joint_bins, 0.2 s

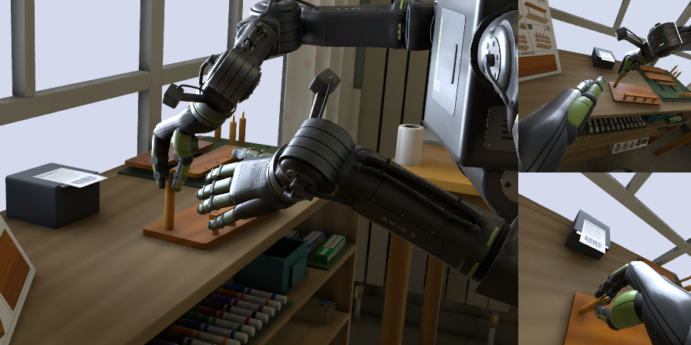R joints 86 14 -99 95 52 -104 124, 509 -61 97, 5 -4 -100, 72 -69 6, 7, tips 14 36 124, 24 58 126, 6 57 125, -11 43 56, -22 42 51. L joints -5 52 10 121 104 -71 20, 337 204 157, -34 -75 -57, -93 37 7, 30, tips 56 -104 75, 26 -144 96, 5 -154 102, -17 -144 97, -39 -121 88. Torso joints 383. Base. Camera 371 1247 469, 0 -97 -26, -100 -1 6

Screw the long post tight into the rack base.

130 134 125 137 122 136 118 23 126 122 130 129 133 129 128 131 129 128 128 128 128 128 128 128 128 128 129 128 128 129 78 128 128 128 128 128 128 128 128 128 128 128 128 128 128 128 128 128 128 128
